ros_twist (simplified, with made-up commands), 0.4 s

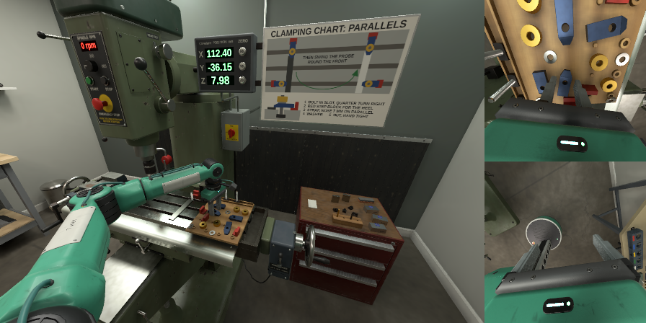R 393 -423 380, 0 0 -100, 0 -100 0, 110. L 608 489 32, 0 1 -100, -100 0 0, 36. Base. Head 32 24. Camera 133 49 553, 77 48 -41, 53 -85 0

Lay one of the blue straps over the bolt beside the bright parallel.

right_twist: {linear: {x: 0.000, y: 0.000, z: 0.000}, angular: {x: 0.00, y: 0.00, z: 0.00}}
right_gripper: {position: 0.110}
left_twist: {linear: {x: 0.000, y: 0.000, z: -0.020}, angular: {x: 0.00, y: 0.00, z: 0.00}}
left_gripper: {position: 0.036}
cmd_vel: {linear: {x: 0.000, y: 0.000}, angular: {z: 0.000}}
head: {pan: 0.00, tilt: 0.00}
